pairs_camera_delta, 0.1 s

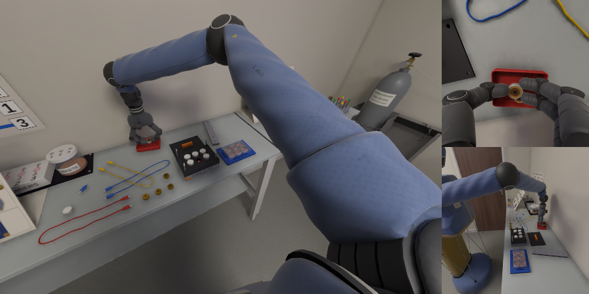R -384 -30 858, -1 75 66, -97 15 -17, 19, tips 0 -23 159, 15 16 159, -15 21 160. Base. Camera 592, 0 -75 -66

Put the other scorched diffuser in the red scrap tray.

position x=-1 y=+1 z=+2 grip=-15 thumb thumb_x=+0 thumb_y=+3 thumb_z=-1 index index_x=+0 index_y=+0 index_z=+0 middle middle_x=+0 middle_y=-6 middle_z=-3 | base forward=+0 left=+0 turn_left=+0.0
